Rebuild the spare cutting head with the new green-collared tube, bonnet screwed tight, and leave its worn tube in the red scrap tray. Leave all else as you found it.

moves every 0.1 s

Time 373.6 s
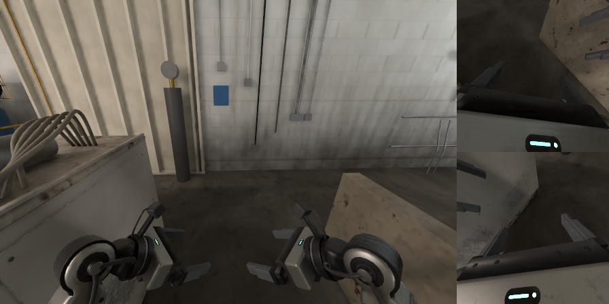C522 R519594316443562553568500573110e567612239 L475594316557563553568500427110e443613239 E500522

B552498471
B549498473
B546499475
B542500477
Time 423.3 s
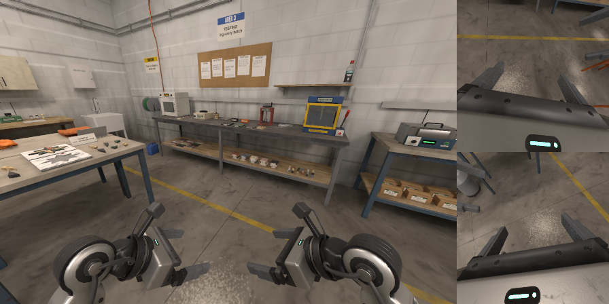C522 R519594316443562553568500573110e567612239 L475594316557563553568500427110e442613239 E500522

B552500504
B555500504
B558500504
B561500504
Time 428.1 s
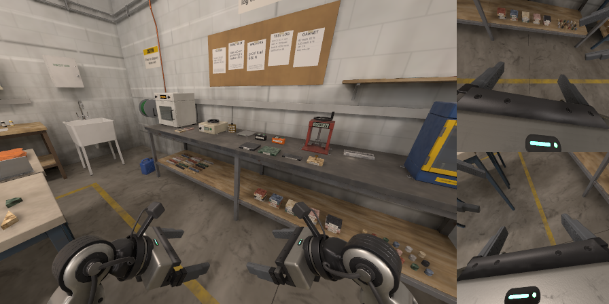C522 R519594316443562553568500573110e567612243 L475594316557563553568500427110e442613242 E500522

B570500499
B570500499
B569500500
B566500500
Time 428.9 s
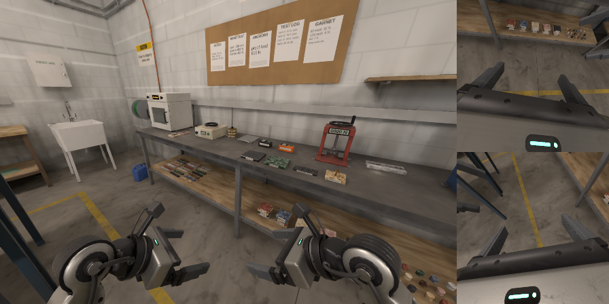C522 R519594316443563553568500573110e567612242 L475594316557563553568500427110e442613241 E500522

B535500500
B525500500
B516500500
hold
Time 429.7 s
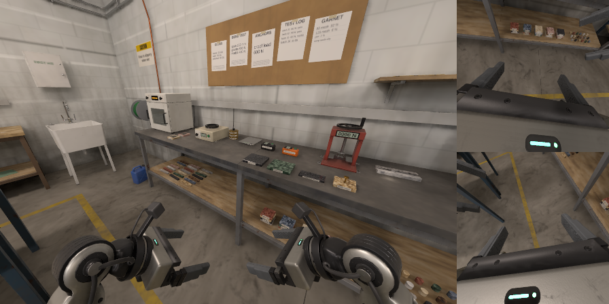C522 R519594316443562553568500573110e567612239 L475594316557563553568500427110e442613239 E500522

B524500514
B529500516
B534501519
B539501522
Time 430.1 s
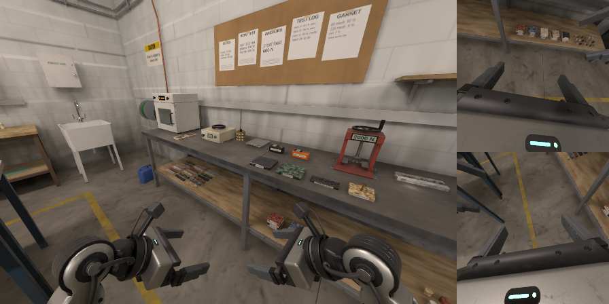C522 R519594316443562553568500573110e567612239 L474594316557563553568500427110e442613239 E500522

B543501526
B548501528
B552502530
B556502532
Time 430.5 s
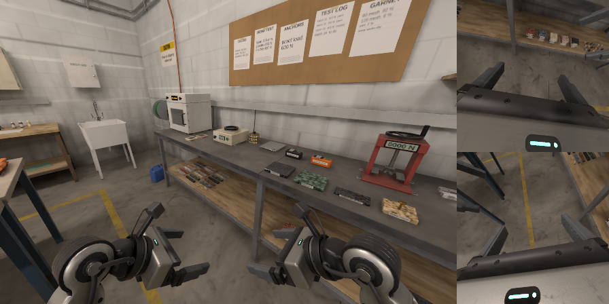C522 R519594316443562553568500573110e567612239 L474594316557563553568500427110e442613239 E500522

B559502535
R499500500 L499500500 B562502536
B565502538
B568502540
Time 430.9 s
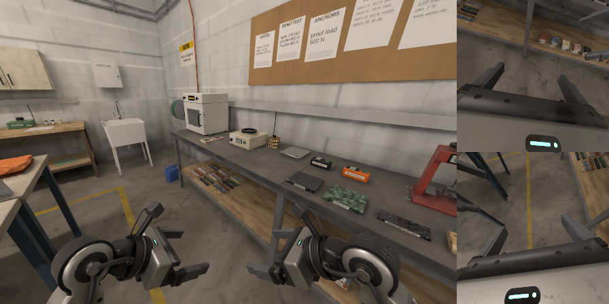C522 R518594316443562553568500573110e567612239 L474594316557563553568500427110e442613239 E500522

B570503541
B572503542
B573503543
B575503544
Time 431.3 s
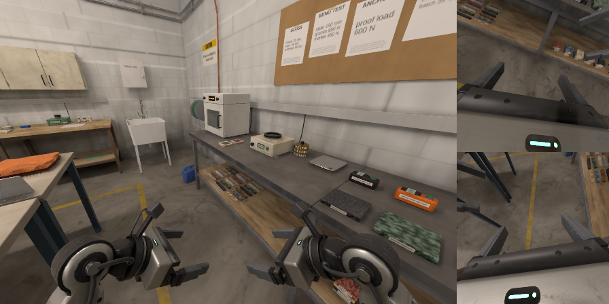C522 R518594316443562553568500573110e567612239 L474594316557563553568500427110e442613239 E500522

B576503544
B576503544
B576503544
R500500500 B576503544
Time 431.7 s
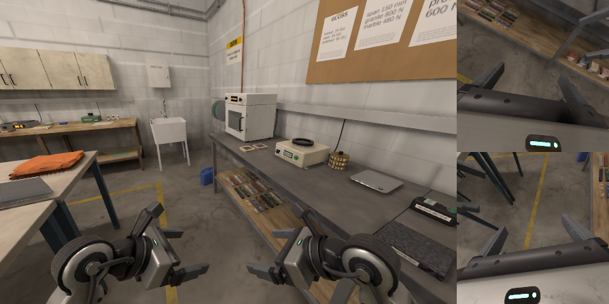C522 R518594316443562553568500573110e566612239 L474594316557563553568500427110e442613239 E500522

B575503544
B574503543
B572503542
B570503541
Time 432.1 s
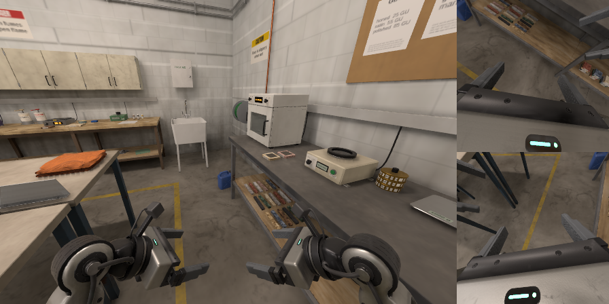C522 R518594316443562553568500573110e567612239 L474594316557563553568500427110e442613239 E500522

B568503540
B566502539
B563502537
B559502535
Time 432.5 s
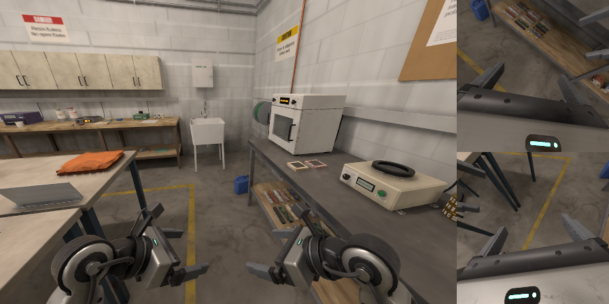C522 R519594316443563553568500573110e566612243 L474594316557563553568500427110e442613241 E500522

B556502532
B552501530
B548501528
B543501526
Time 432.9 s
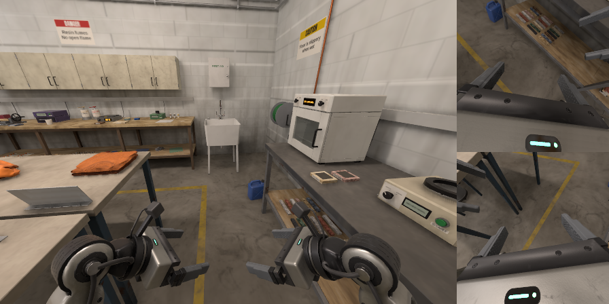C522 R518594316443563553568500573110e567612239 L474594316557563553568500427110e442613238 E500522

B539501523
B534501520
L501500500 B529500517
R501500499 B524500514
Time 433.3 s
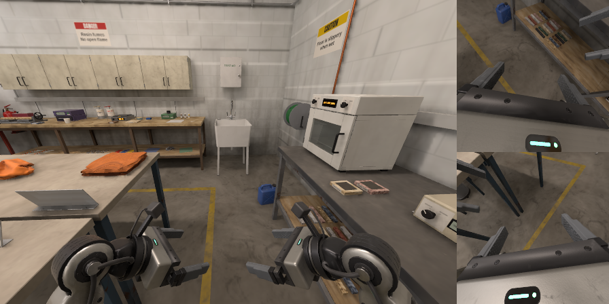C522 R519594316443563553568500573110e567612239 L474594316557563553568500427110e442613238 E500522

B519500511
B514500508
B509500505
hold
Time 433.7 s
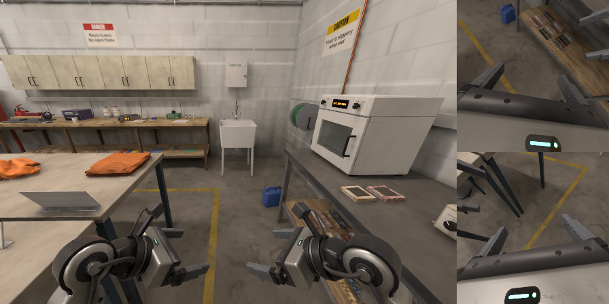C522 R519594316443563553568500573110e567612239 L475594316557563553568500427110e442613239 E500522

B502500500
B505500500
B510500500
B514500500
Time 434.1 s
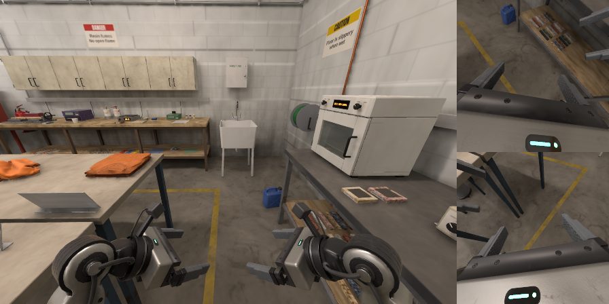C522 R519594316443562553568500573110e567612239 L474594316557563553568500427110e442613239 E500522

B518500501
B522500501
B526500501
R500500501 B529500501
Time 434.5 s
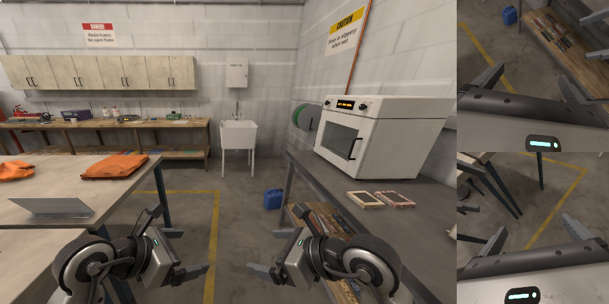C522 R519594316443562553568500573110e567612239 L475594316557563553568500427110e442613239 E500522

B532500501
B536500501
B539500501
B543500501
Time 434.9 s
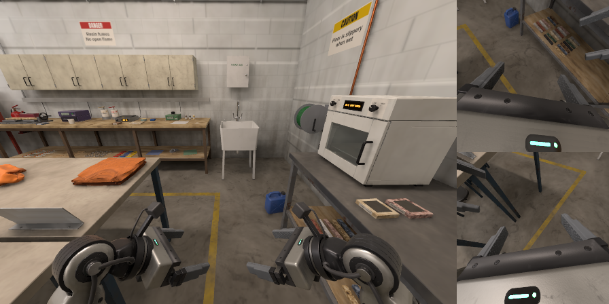C522 R519594316443562553568500573110e567612242 L474594316557563553568500427110e442613241 E500522

B546500501
B549500501
B552500501
B555500501
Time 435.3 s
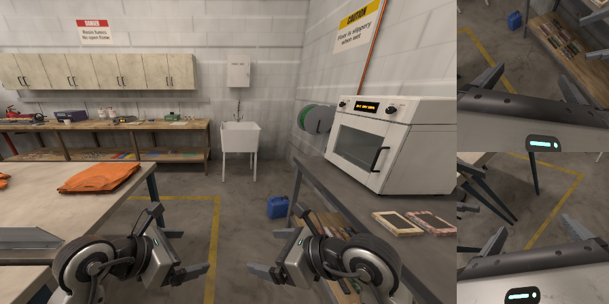C522 R519594316443562553568500573110e567612239 L474594316557563553568500427110e442613239 E500522

B558500502
B560500502
B563500502
B565500501
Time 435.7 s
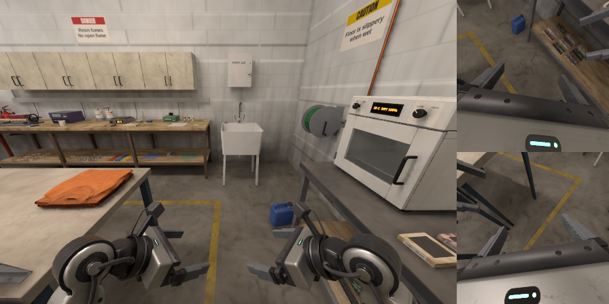C522 R519594316443562553568500573110e567612239 L474594316557563553568500427110e442613239 E500522

B567500502
B569500502
B571500502
B572501502
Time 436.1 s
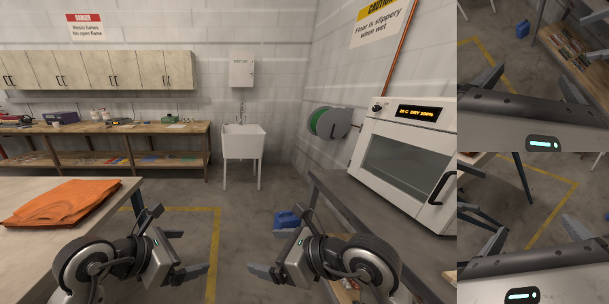C522 R519594316443562553568500573110e567612239 L474594316557563553568500427110e442613239 E500522

B574501502
B575500502
B576500502
B576500502
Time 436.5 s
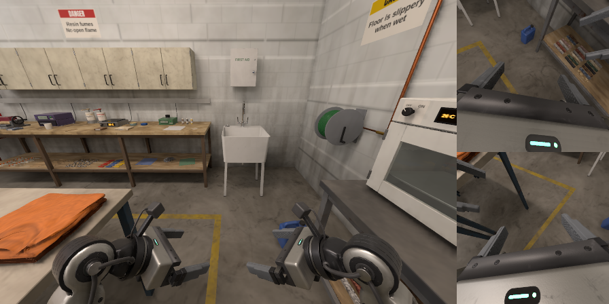C522 R519594316443562553568500573110e567612239 L474594316557563553568500427110e442613239 E500522

B577500502
B578500502
B578500502
B578500502
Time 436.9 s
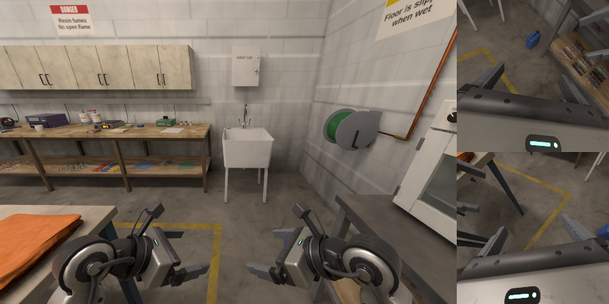C522 R519594316443562553568500573110e567612239 L474594316557563553568500427110e442613239 E500522

B577500502
B577500502
B577500502
B576500502
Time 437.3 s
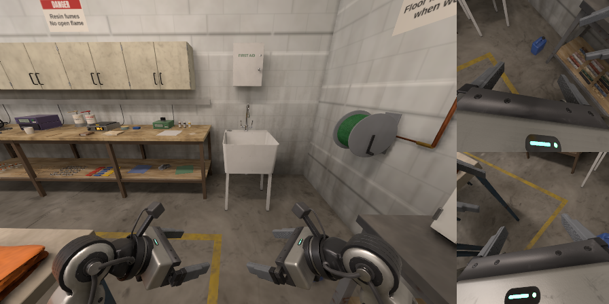C522 R519594316443562553568500573110e567612239 L474594316557563553568500427110e442613239 E500522

B575500502
B574500502
B572501502
B570501502
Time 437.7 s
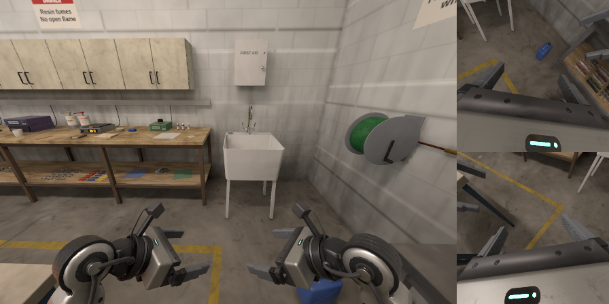C522 R519594316443562553568500573110e567612239 L474594316557563553568500427110e442613239 E500522

B569500502
B567500502
B565500502
B563500501
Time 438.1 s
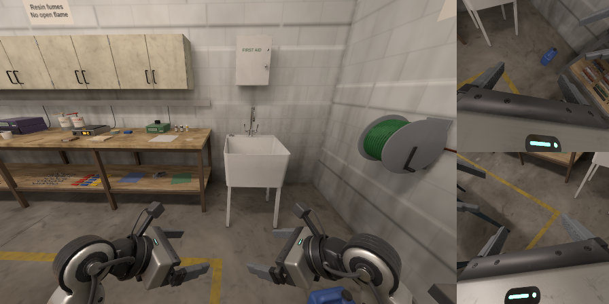C522 R519594316443562553568500573110e567612239 L474594316557563553568500427110e442613239 E500522

B561500501
B558500501
B555500502
B552500502
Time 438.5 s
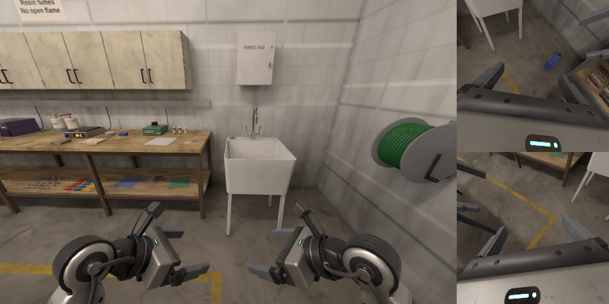C522 R519594316443562553568500573110e567612239 L475594316557563553568500427110e442613239 E500522

B549500501
B546500501
B543500501
B540500501
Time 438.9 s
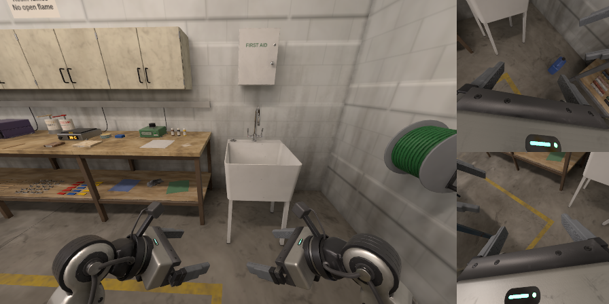C522 R519594316443562553568500573110e567612241 L474594316557563553568500427110e442613241 E500522

B536500501
B532500501
B529500501
B526500501
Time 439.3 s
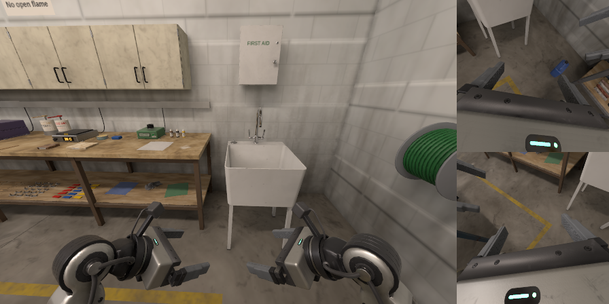C522 R519594316443562553568500573110e567612239 L475594316557563553568500427110e442613239 E500522

B522500501
B517500500
B513500500
B510500500
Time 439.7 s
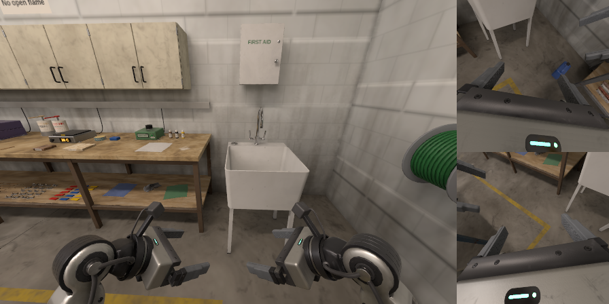C522 R519594316443562553568500573110e567612239 L474594316557563553568500427110e442613239 E500522

B506500500
B503500501
B503500503
B507500506
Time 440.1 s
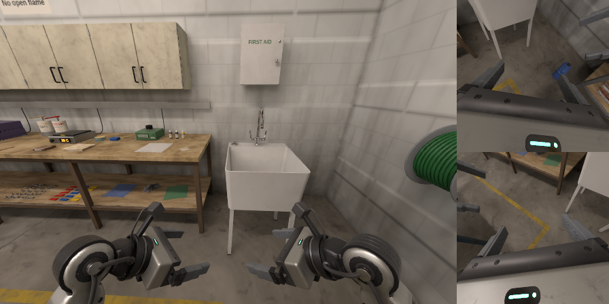C522 R519594316443562553568500573110e567612240 L474594316557563553568500427110e442613239 E500522

B513500510
B518500514
B523501518
B528501522
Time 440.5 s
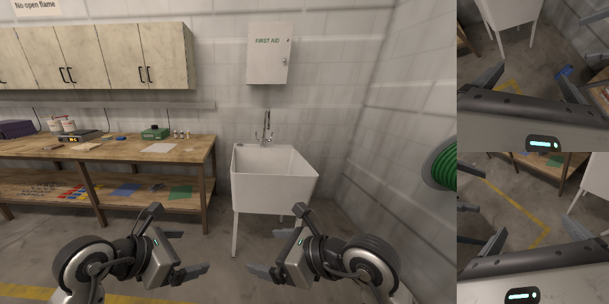C522 R519594316443562553568500573110e567612239 L474594316557563553568500427110e442613239 E500522

B533501526
R499500501 B537501530
B542501534
B546501537
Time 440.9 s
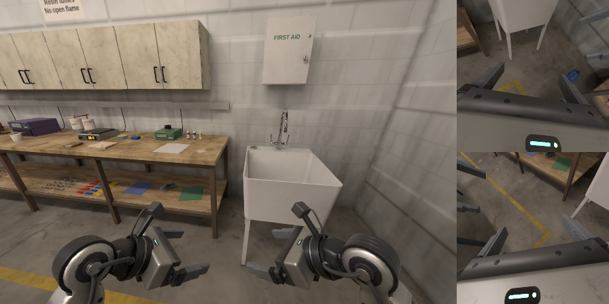C522 R519594316443562553568500573110e567612240 L474594316557563553568500427110e442613239 E500522

B550502540
B553502543
L499500500 B557502546
B560503549
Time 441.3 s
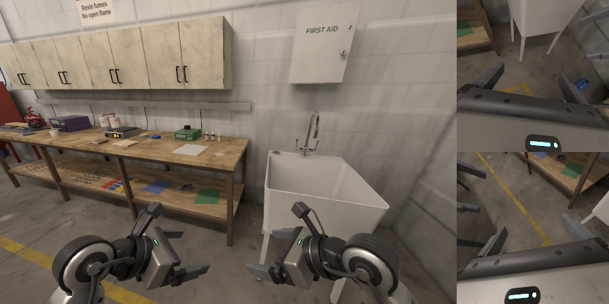C522 R519594316443562553568500573110e567612240 L474594316557563553568500427110e442613239 E500522

B563503552
B566503554
B569503555
B571504557
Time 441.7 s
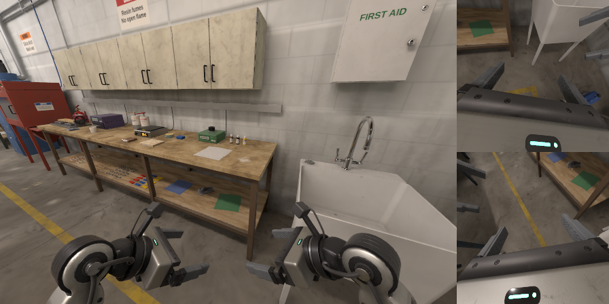C522 R518594316443562553568500573110e566612240 L474594316557563553568500427110e442613239 E500522

B572504558
B573504560
B575504561
B576505561
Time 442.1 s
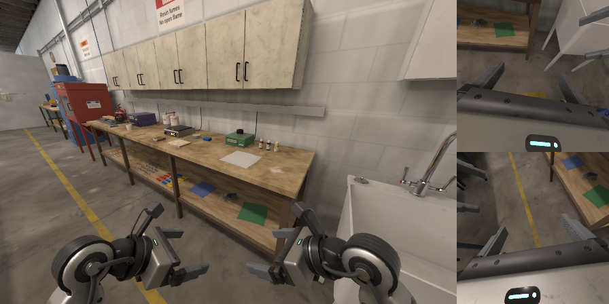C522 R518594316443562553568500573110e566612245 L474594316557563553568500427110e441613242 E500522

B576505561
B576504562
B576504562
B576504561
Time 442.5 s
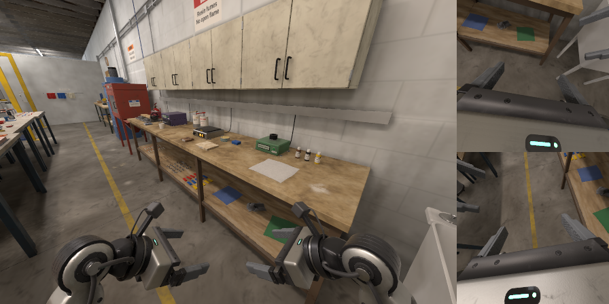C522 R518594316443562553568500573110e566612240 L474594316557563553568500427110e442613239 E500522

R499500500 B575504560
B573504559
B571504558
B569504557
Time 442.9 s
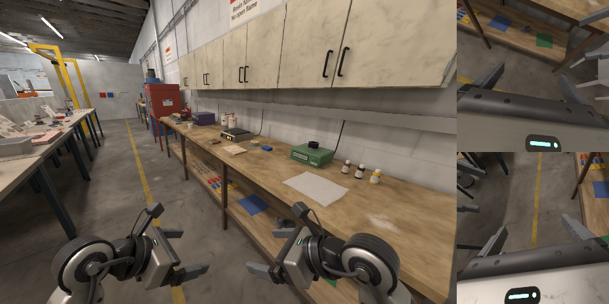C522 R518594316443562553568500573110e566612245 L474594316557563553568500427110e441613241 E500522

B567504555
B565503552
B562502550
B559502548
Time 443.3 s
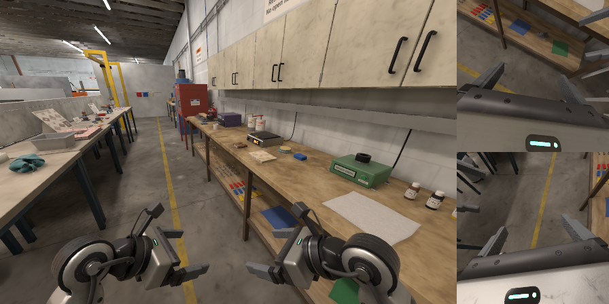C522 R518594316443563553568500573110e566612244 L474594316557563553568500427110e442613241 E500522

B555503545
B552502542
B548502538
B544501535
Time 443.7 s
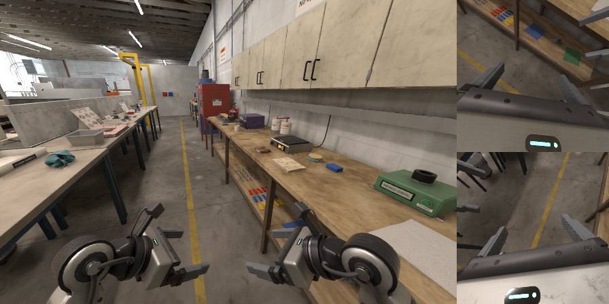C522 R518594316443563553568500573110e567612239 L474594316557563553568500427110e442613239 E500522

B539501532
R500500499 B535501529
R501500499 B530501524
B525500520
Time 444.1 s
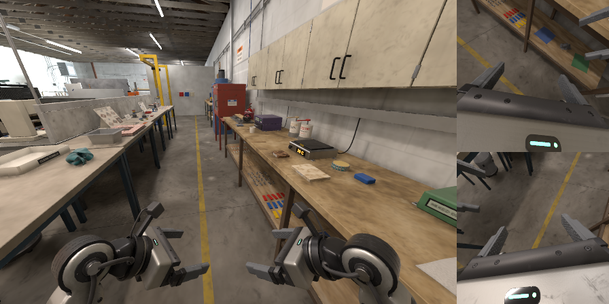C522 R518594316443562553568500573110e566612241 L474594316557563553568500427110e442613240 E500522

B520500516
L501500499 B516500513
B511500509
hold
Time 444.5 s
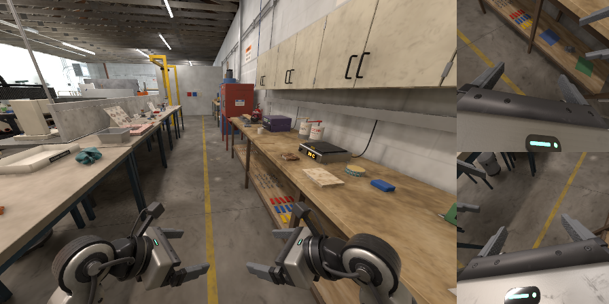C522 R519594316443562553568500573110e567612240 L475594316557563553568500427110e442613239 E500522

B505500502
B513500505
B526500510
L500501503 B539501514
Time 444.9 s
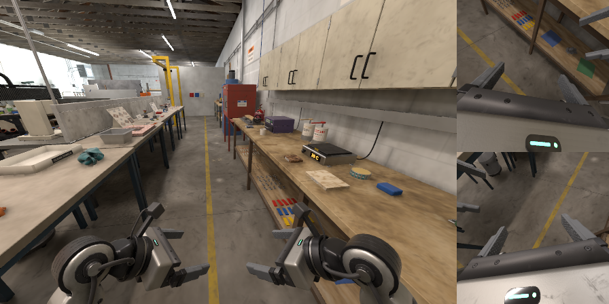C522 R519594316443562553568500573110e567612240 L475594316557563553568500427110e442613239 E500522

B549501517
B557501521
B563501523
B565501524
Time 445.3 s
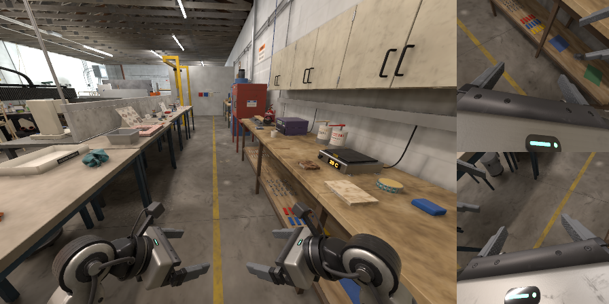C522 R519594316443562553568500573110e567612239 L475594316557563553568500427110e442613239 E500522

B564502523
B561502522
L499500499 B555501520
B546500517
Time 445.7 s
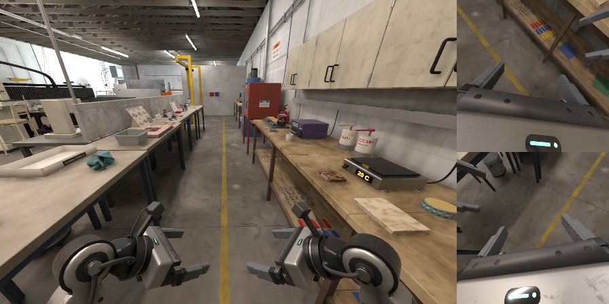C522 R519594316443563553568500573110e567612239 L475594316557563553568500427110e442613238 E500522

B534500513
B522501509
L500499499 B510501504
hold
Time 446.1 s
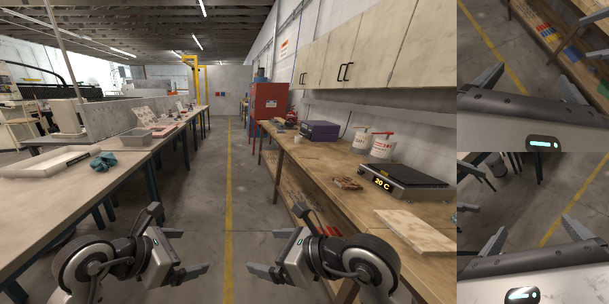C522 R519594316443563553568500573110e567612239 L474594316557563553568500427110e442613238 E500522

hold
hold
hold
hold
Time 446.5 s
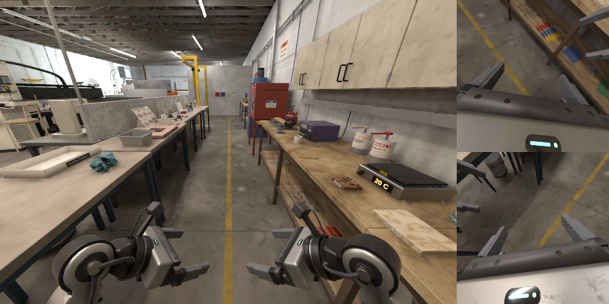C522 R519594316443562553568500573110e567612239 L474594316557563553568500427110e442613239 E500522

hold
hold
B503500500
B506500500
B510500500
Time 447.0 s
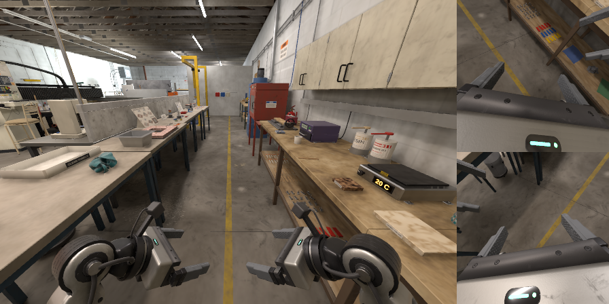C522 R519594316443562553568500573110e567612239 L474594316557563553568500427110e442613238 E500522

B513500500
B517500500
B520500500
B524500500
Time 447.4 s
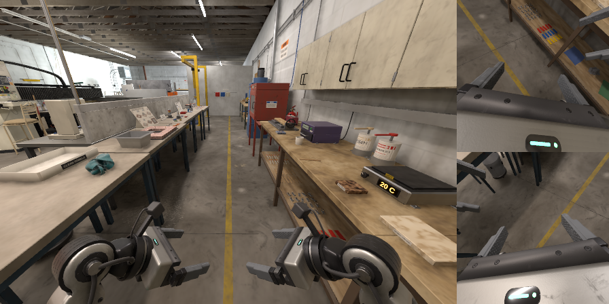C522 R519594316443562553568500573110e567612239 L474594316557563553568500427110e442613239 E500522

B527500500
B530500500
B533500500
B537500500
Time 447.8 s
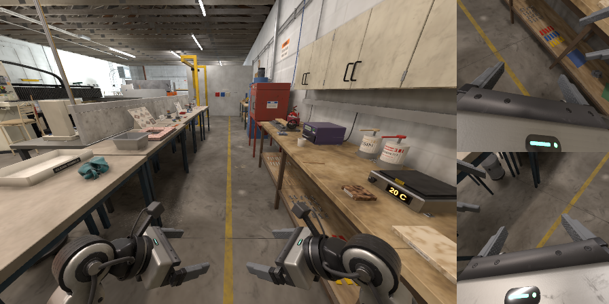C522 R519594316443562553568500573110e567612237 L474594316557563553568500427110e442613237 E500522

B540500500
B543500500
B546500500
B549500500
